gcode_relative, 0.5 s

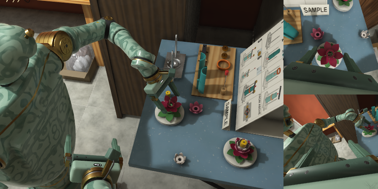R 344 -78 1223, -48 82 -31, 85 35 -40, 110. L 464 297 934, 53 -15 -84, -29 -96 -1, 85. Camera 629 -407 1946, -22 56 -80, 96 29 -7

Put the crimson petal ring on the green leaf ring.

T2 G91 G1 X77.7 Y33.7 Z-7.4 A-0.1 B-1.5 C17.7 S73.3
